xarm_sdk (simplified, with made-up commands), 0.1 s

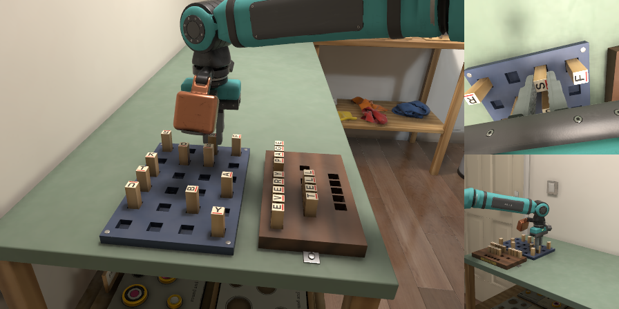R 881 311 36, 0 0 -100, -65 -76 0, 17. Camera 299 655 371, 72 -49 -49, -56 -83 1
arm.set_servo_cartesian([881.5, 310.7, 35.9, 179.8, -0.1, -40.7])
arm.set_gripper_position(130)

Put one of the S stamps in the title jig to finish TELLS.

arm.set_servo_cartesian([882.1, 310.7, 55.0, 179.9, -0.1, -40.7])
arm.set_gripper_position(0)
